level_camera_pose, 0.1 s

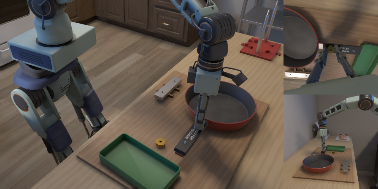R 177 545 614, 0 100 0, -24 0 -97, 28. Camera 642, 1 60 80, 100 -1 0
R544636403500600500476500403028

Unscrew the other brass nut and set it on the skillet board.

R544636403500600500528500404020
